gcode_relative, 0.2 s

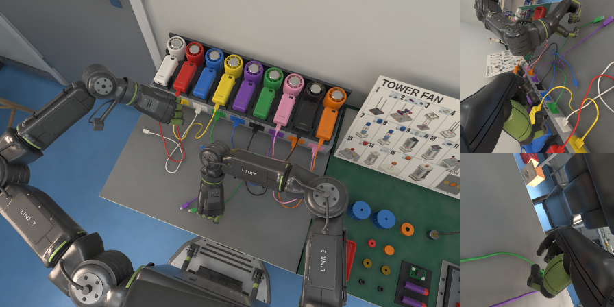R 281 100 18, -13 24 -96, -87 -49 0, 8, tips 17 30 107, 18 64 108, 7 43 74, -10 40 66, -21 39 59. L 475 278 185, 46 -11 -88, 21 98 -1, 10, tips 17 -29 106, 18 -65 107, 6 -44 74, -10 -40 66, -22 -39 60. Base. Camera 176 1 951, 30 10 -95, 35 -94 1

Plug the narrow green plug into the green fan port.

T1 G91 G1 X2.5 Y-3.7 Z-13.9 A0.0 B0.0 C0.0 S6.9
T1 M100 (thumb) -0.1 1.8 0.1
T1 M100 (index) 0.0 -1.1 -0.1
T2 G91 G1 X0.0 Y0.0 Z0.0 A0.0 B0.0 C0.0 S9.8
